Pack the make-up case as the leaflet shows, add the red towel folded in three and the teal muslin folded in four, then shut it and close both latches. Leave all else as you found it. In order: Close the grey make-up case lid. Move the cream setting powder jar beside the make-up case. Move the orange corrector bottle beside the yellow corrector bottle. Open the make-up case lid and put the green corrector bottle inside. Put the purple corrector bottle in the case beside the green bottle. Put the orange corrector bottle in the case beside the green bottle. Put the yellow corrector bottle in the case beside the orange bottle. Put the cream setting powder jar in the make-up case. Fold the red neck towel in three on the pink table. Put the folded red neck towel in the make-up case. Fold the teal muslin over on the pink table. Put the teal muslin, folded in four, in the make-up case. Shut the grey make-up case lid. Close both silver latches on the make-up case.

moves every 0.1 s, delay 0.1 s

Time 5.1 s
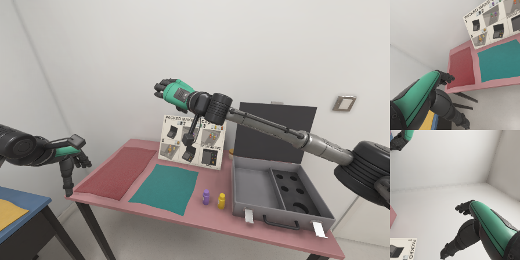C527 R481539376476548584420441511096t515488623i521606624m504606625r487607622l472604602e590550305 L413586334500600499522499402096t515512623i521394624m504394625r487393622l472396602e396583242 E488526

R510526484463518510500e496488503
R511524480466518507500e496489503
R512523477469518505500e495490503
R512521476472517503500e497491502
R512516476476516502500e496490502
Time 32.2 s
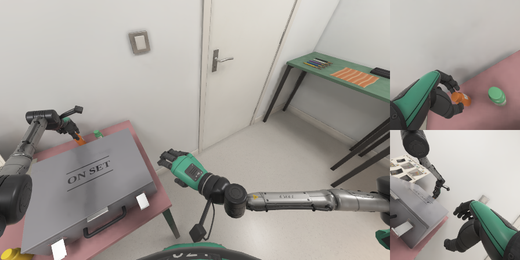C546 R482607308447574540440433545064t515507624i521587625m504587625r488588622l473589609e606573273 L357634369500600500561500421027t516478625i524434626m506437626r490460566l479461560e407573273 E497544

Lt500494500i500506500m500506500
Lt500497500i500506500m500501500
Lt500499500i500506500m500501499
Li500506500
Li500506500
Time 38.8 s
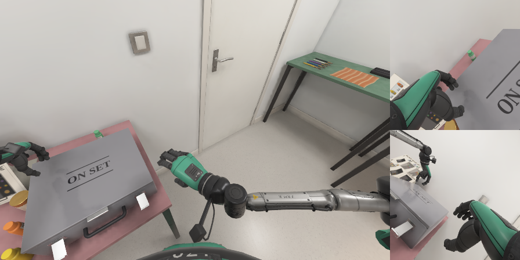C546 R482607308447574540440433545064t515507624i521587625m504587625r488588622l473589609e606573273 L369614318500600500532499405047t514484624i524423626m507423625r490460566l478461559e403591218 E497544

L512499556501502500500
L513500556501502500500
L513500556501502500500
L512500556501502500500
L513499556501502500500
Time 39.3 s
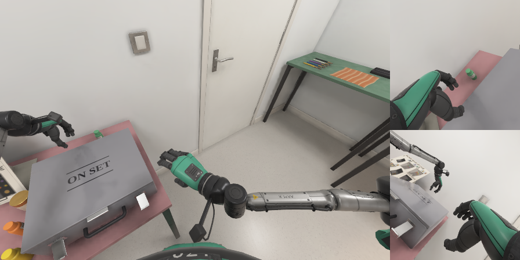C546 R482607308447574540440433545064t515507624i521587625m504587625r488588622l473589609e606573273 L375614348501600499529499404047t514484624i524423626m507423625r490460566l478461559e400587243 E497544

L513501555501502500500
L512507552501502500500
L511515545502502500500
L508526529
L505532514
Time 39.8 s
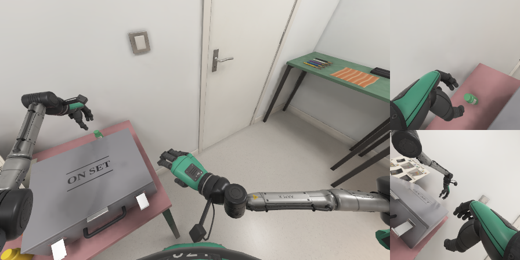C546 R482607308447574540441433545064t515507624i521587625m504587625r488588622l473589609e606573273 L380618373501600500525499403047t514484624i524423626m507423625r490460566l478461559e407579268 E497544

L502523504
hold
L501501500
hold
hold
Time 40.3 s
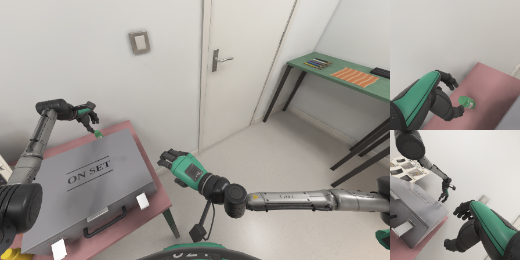C546 R482607308447574540440433545064t515507624i521587625m504587625r488588622l473589609e606573273 L381625375500600501525501403047t514484624i524423626m507423625r490460566l478461559e410579271 E497544

hold
L500508499t501495500i500505500m500505500
L500516497499500501500
L500521497i500505500m500505500
L500519497t500496500i500505500m500505500
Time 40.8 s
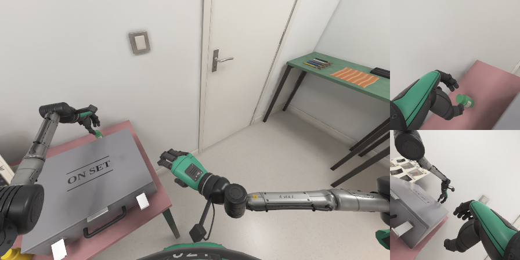C546 R482607308447574540440433545064t515507624i521587625m504587625r488588622l473589609e606573273 L381630375500600500525500403038t515480624i524427626m507427625r490460566l478461559e410579271 E497544

L500512498i500505500m500505500
Lt500497500i500506500m500505500
Lt500496500i500506500m500505500
Li500506500m500505500
Lt500496500i500506500m500505500
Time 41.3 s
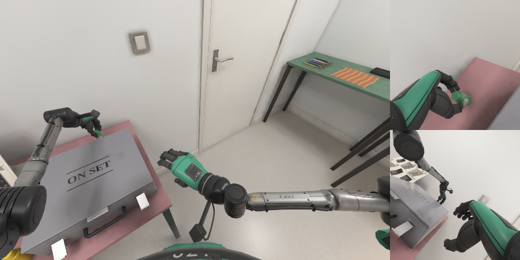C546 R482607308447574540440433545064t515507624i521587625m504587625r488588622l473589609e606573273 L381634374500600500525500403026t515476624i524435626m507434625r490460566l478461559e411580270 E497544

Lt500496500i500506500m500505500
Lt500496500i500506500m500505500
Lt500501500i500506500m499500500
Lt500498499i500502499m500501499
Lt500491498i499503498m500504498r500500499l501500499
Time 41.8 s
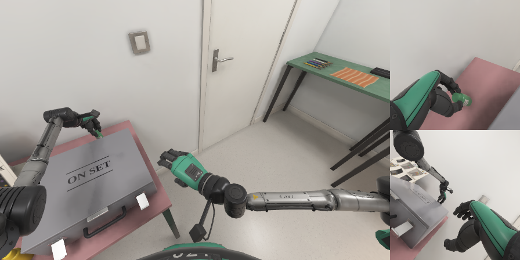C546 R482607308447574540440433545064t515507624i521587625m504587625r488588622l473589609e606573273 L381634374500600500525500403019t515474625i524443626m506439626r490460566l478461559e411580270 E497544

Lt501485497i499504498m500506498r500500497l501500497
Lt501488497
Lt501488497i499506498m499506498r500500497
Lt501489497r500500497l501499497
Lm500507497
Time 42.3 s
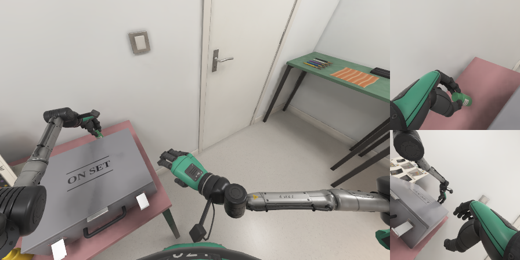C546 R482607308447574540440433545064t515507624i521587625m504587625r488588622l473589609e606573273 L381634374500600500525500403016t516471624i524442625m506439625r490460562l479461556e411580270 E497544

L500499500r500500497
L500494500r500499497l500500498
L500485500
L500469500
L501455500r500499498l500499498
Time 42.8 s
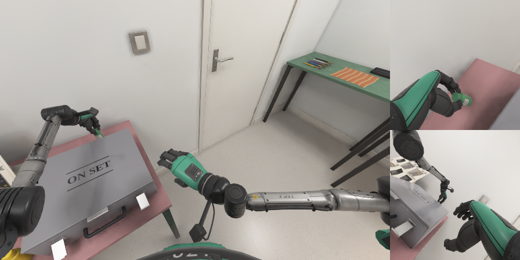C546 R482607308447574540440433545064t515507624i521587625m504587625r488588622l473589609e606573273 L381630374500600500525500403015t516471624i524443625m507439625r490459558l479460553e411580270 E497544

L501447500t501487497m499507497
L501448498500501500500t501486496i498507498m499508497
L505456490499503499500t501484495i498508497m499509496r499499499l500499499
L509465482499505500500
L512479475500507500500r499499499
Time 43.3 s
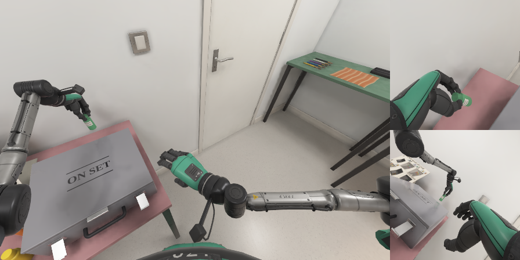C546 R482607308447574540441433545064t515507624i521587625m504587625r488588622l473589609e606573273 L382605371500600500523500403015t516471624i524443625m506439625r490458556l478459551e406577269 E497544

L514491471500508500500
L516497469499508499500
L516498469499508499500
L516498469500509500500
L516498469500509500500e498511475
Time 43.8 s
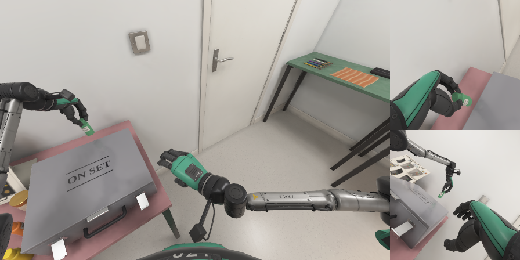C546 R482607308447574540440433545064t515507624i521587625m504587625r488588622l473589609e606573273 L390601357500600500509500400015t516471624i524443625m505439625r490457556l478458551e402583257 E497544

L516497469499508500500
L515498471499508499500
L509499481
hold
hold
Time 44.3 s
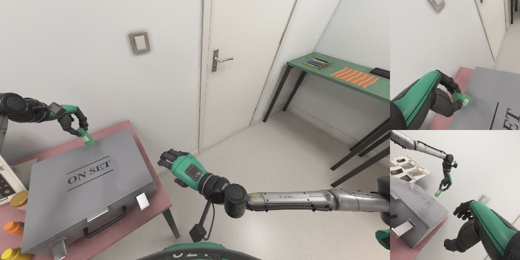C546 R482607308447574540440433545064t515507624i521587625m504587625r488588622l473589609e606573273 L397599344500600500497500400015t516471624i524443625m505439625r490457556l478458551e401587245 E497544

hold
hold
hold
B500500503
B501500513
B501501528
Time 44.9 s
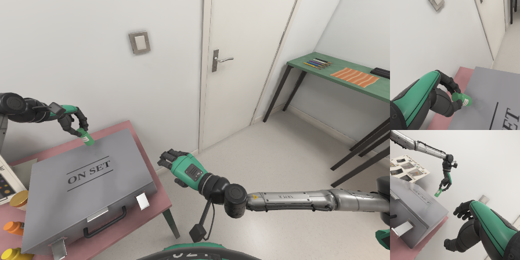C546 R482607308447574540440433545064t515507624i521587625m504587625r488588622l473589609e606573273 L396600344500600500497500400015t516471624i524443625m505439625r490457556l478458551e401587245 E497544

B502501543
Lt500485496i499507498 B502501555
B503502565
B503502571
B503502574
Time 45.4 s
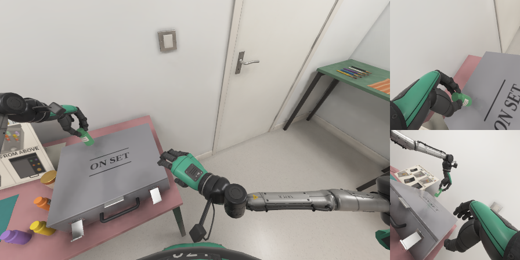C546 R482607308447574540441433545064t515507624i521587625m504587625r488588622l473589609e606573273 L396600344500600500497500400015t515471624i524443625m505439625r490457556l478458551e401587245 E497544

B503502574
B503502570
B503501563
B502501553
B502501542
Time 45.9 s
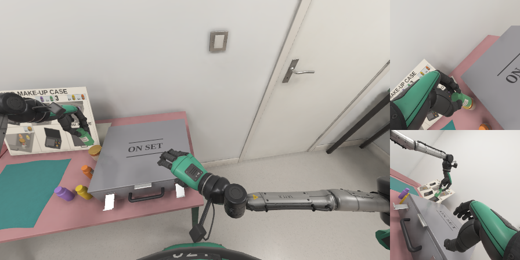C546 R482607308447575540440433545064t515507624i521587625m504587625r488588622l473589609e607573273 L397600344500600500497500400015t515471624i524443625m505439625r490457556l478458551e401587245 E497544

B501501527
B501500512
hold
hold
hold
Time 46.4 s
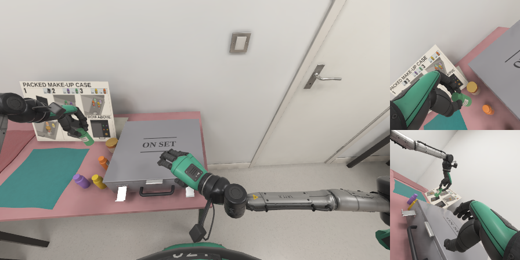C546 R482607308447575540440433545064t515507624i521587625m504587625r488588622l473589609e607573273 L397600344500600500497500400015t515471624i524443625m505439625r490457556l478458551e401587245 E497544

hold
hold
R487513495502500503500
R474527490504499506500
R467533488505499507500
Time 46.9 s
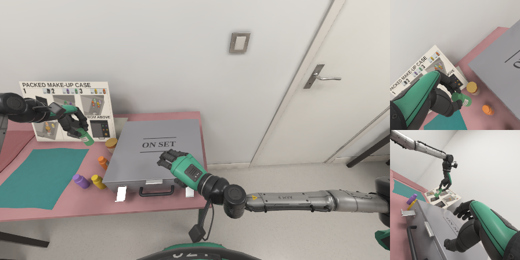C546 R480609308446573541442432544064t515507624i521587625m504587625r488588622l473589609e605575272 L396600344500600500497500400015t515471624i524443625m505439625r490457556l478458551e401587245 E497544

R468531490506499506500e469532490
R473523498504499505500
R478513508502500503500
R483504514
R488498515
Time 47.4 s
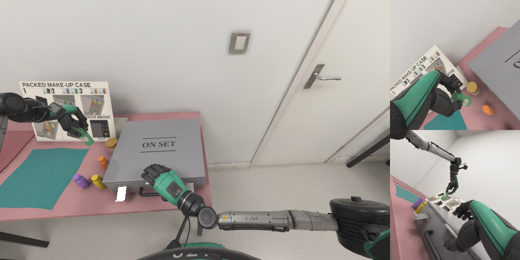C546 R464622306438565545448424538064t515507624i521587625m504587625r488588622l473589609e590590268 L397600344500600500497500400015t515471624i524443625m505439625r490457556l478458551e401587245 E497544

R494490510
R498482504
R500473503500502499500e503491511
R500465507499504498500e501487517
R499457510498505498500e499484521
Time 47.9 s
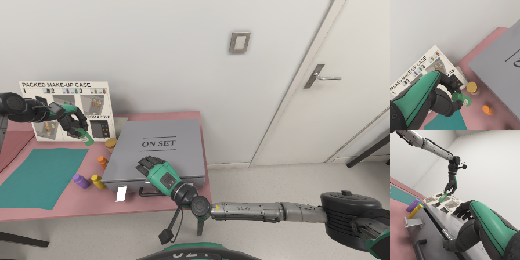C546 R461616310439565546448424539067t516505624i521587625m504587625r488588622l473589609e587589272 L396600344500600500497500400015t515471624i524443625m505439625r490457556l478458551e401587245 E497544

R499451514498505498500e497481525
R499447518499505497500t497505500e495477527
R498447522499505497500e493475528
R498447526498505497500t496506500e491473528
R498449529498505498500t496506500e490472527
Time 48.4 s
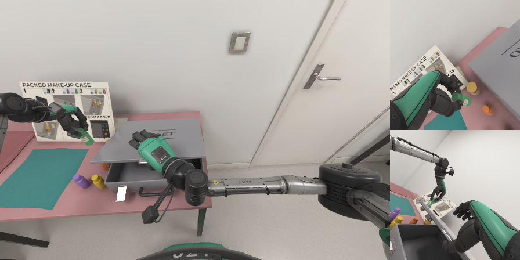C546 R460591318446569549449427546068t517504624i521587625m504587625r488588622l473589609e585579285 L396600344500600500497500400015t515471624i524443625m505439625r490457556l478458551e401587245 E497544

R498451533498505498500t496506500e489470525
R498454536498505498500e489469523
R498458540498505498500e488470520
R498462543498505498500e488471518
R498465546499505498500e487472515
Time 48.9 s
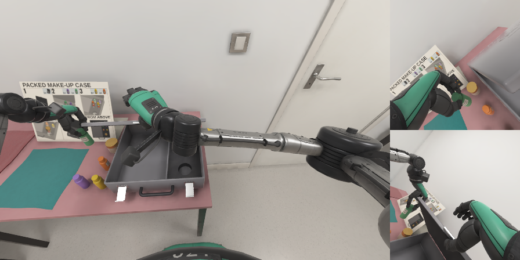C546 R459567335453573550450432554064t514508624i521587625m504587625r488588622l473589609e579563298 L396600344500600500497500400015t515471624i524443625m505439625r490457556l478458551e401587245 E497544

R498468547499505498500e486474513
R498471549498505498500e484475511 Li498507497m500510495
R498476551498506498500t499502501e482477510
R498480553498506499500e480478508
R498484554498505499500t500501500
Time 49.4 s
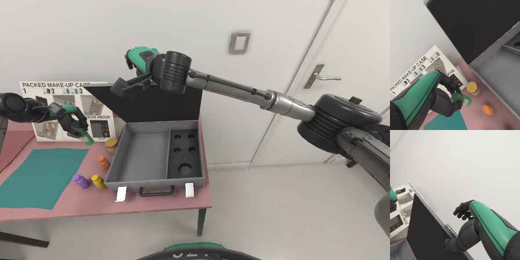C546 R458550360461577551453436561063t514509624i521587625m504587625r488588622l473589609e571549305 L396600344500600500497500400015t515471624i524444625m506440625r490457556l478458551e401587245 E497544

R498486555498505499500t500501500
R498491555498505498500t500499500
R498493553499505498500t500499500
R499496550499505499500
R499499543499504499500t500499499e465484498
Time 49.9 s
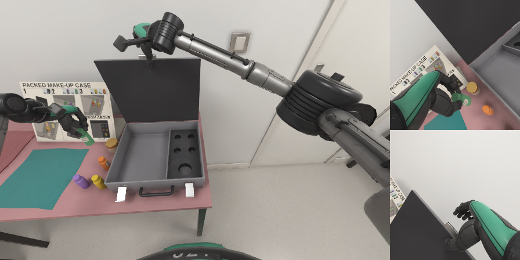C546 R456544388468580550457440568064t514508625i521587625m504587625r488588622l473589609e556539307 L396600344500600500497500400015t515471624i524444625m506440625r490457556l478458551e401587245 E497544

R499501534499503499500e468481496
R499501526500503499500e470485494
R500500517t501499500e477493495
R504501496500501500500
R508499476500501500500
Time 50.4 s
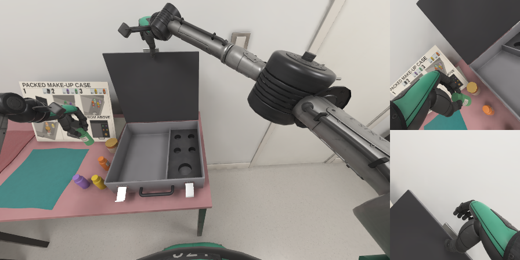C546 R456544405472582550460443572065t514507624i521587625m504587625r488588622l473589609e539532305 L396600344500600500497500400015t515471624i524444625m506440625r490457556l478458551e401587245 E497544

R516497464500501500500
R521497458499501500500
R529501459497502499500
R537504463495504498500e547503497
R545508469493505497500e547499494
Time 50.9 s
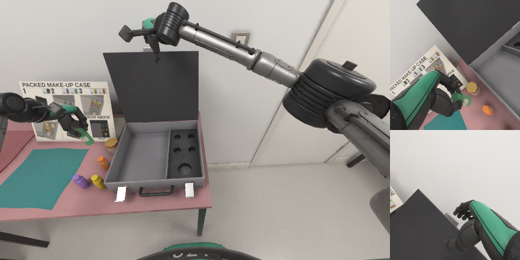C546 R465543388473583550462444573065t515506624i521587625m504587625r488588622l473589609e561536307 L396599344500600500497500400015t515471624i524444625m506440625r490457556l478458551e401587245 E497544

R549510473492505497500
R552512476491505497500
R552511476491506497500
R551511476491506496500 Lt501483495m500509496
R551511476491506496500e539498481
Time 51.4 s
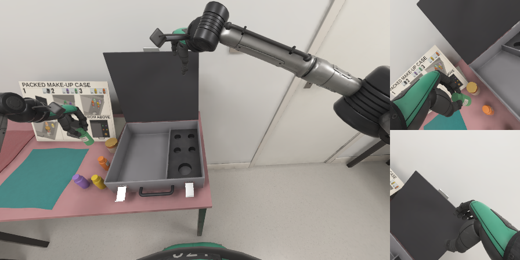C546 R491548375482589541467455583065t515506624i521587625m504587625r488588622l473589609e585537302 L396599344500600500497500400015t515471624i524444625m506440625r490457556l478458551e401587245 E497544

R551511476492506497500e539497478
R551511476492506497500
R552511475491506497500
R551511476491506497500
R535508483494504497500
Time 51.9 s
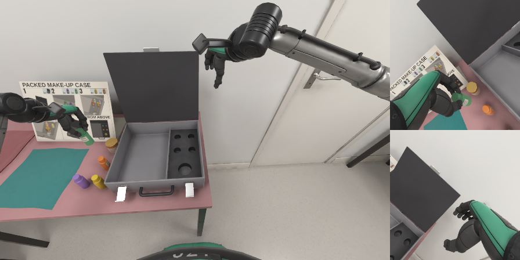C546 R518554362491595530475469592065t515506624i521587625m504587625r488588622l473589609e605537290 L396600344500600500497500400015t515471624i524444625m506440625r490457556l478458551e401587245 E497544

hold
hold
hold
R500500500 L521501508500503500500
L543501515500506500500
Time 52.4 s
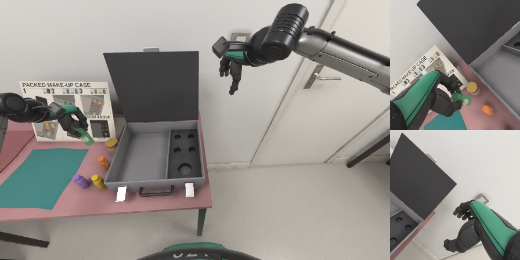C546 R527556358494597525477474594065t515506624i521587625m504587625r488588622l473589609e610537285 L397600344500600500497500400015t515471624i524444625m506440625r490457556l478458551e401587245 E497544

L553501519500507500500
L552501520500507500500
L552501519500507500500
L551501519500507500500
L551501519501507499500
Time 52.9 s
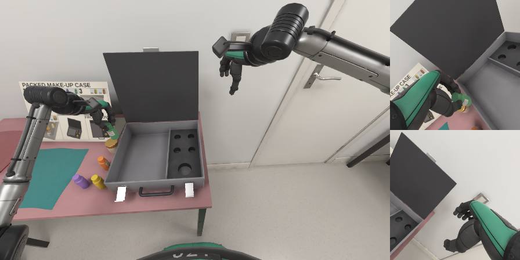C546 R527556358494597525477474594065t515506624i521587625m504587625r488588622l473589609e610537285 L421601353500600499485499401015t515471624i524444625m506440625r490457556l478458551e408588255 E497544

L551501519501507499500
L551502519501507500500
L552502519500507500500
L552501519500507500500
L551501519501506500500
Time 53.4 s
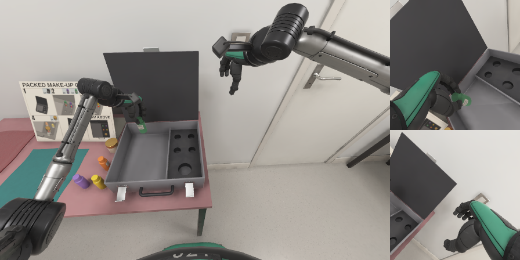C546 R527556358494597525477474594065t515506624i521587625m504587625r488588622l473589609e610537286 L449602364500600499473499404015t515471624i524444625m506440625r490457556l478458551e419588268 E497544

L551501519501507499500
L550503518500507499500
L544510516500506500500e518489517
L535520513501505500500e508490512
L520528508e500496504
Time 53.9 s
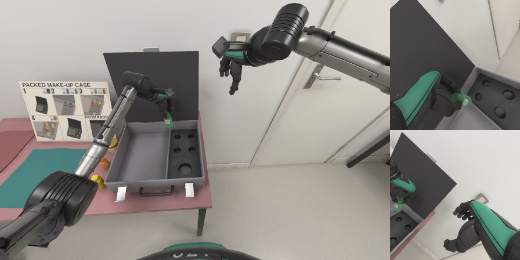C546 R527556358494597525477474594065t515506624i521587625m504587625r488588622l473589609e610537285 L475604374499600499461499408015t515471624i524444625m506440625r490457556l478458551e433583279 E497544

L507533503e499503497
L500536500
L499534499
L500521499
L500508499
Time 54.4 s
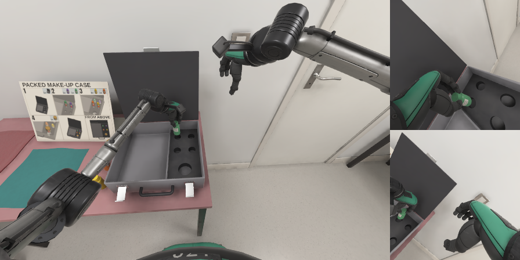C546 R527556358494597525477474594065t515506624i521587625m504587625r488588622l473589609e610537285 L480621376500600500459500409015t515471624i524444625m506440625r490457556l478458551e434584279 E497544

L500500500
hold
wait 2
L499498500
hold
hold
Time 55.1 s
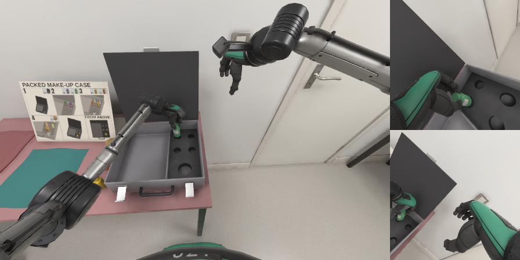C546 R527556358494597525477474594065t515506624i521587625m504587625r488588622l473589609e610537285 L480623376500600500459500409015t515471624i524444625m506440625r490457556l478458551e434584278 E497544

Li498506498
hold
hold
L501501499
L502503499499500501500
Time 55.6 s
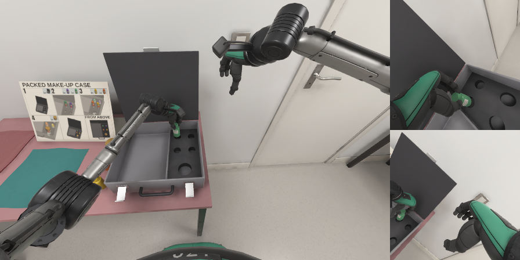C546 R527556358494597525477474594065t515506624i521587625m504587625r488588622l473589609e610537285 L480623376500600500459500409015t515471624i523443625m506440625r490457556l478458551e434584278 E497544

L502504498498500501500e499496503
L502504499e497496503
L500505499e497497502
L500506499e498499501
L500505500e498499501
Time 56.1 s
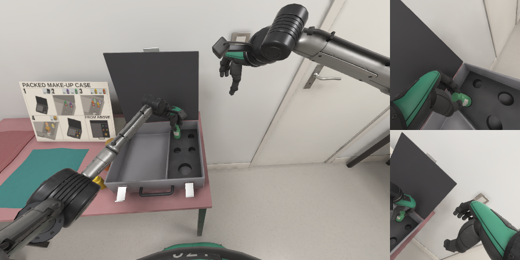C546 R527556358494597525477474594065t515506624i521587625m504587625r488588622l473589609e610537285 L480626375499600498459498409015t515471624i523443625m506440625r490457556l478458551e433583279 E497544

L500506500
L500505500
L500506500
L501506500
L501505499
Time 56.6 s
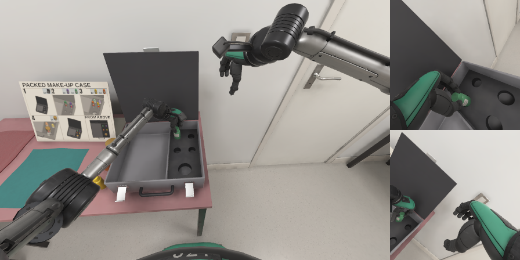C546 R527556358494597525477474594065t515506624i521587625m504587625r488588622l473589609e610537285 L480629376499600498459498409015t515471624i523443625m506440625r490457556l478458551e433583279 E497544

L500505499
L500506500
L500506500
L500505500
L500505500
